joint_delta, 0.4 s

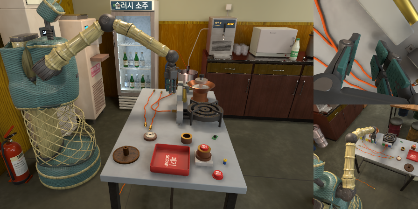R joints 127 -10 -21 71 26 -62 -38, 919 -268 911, 0 0 -100, 34 -94 0, 31. Torso joints 508. Camera 749 -1649 1448, 5 90 -43, 100 -5 0

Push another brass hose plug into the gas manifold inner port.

R496468558466471490430501
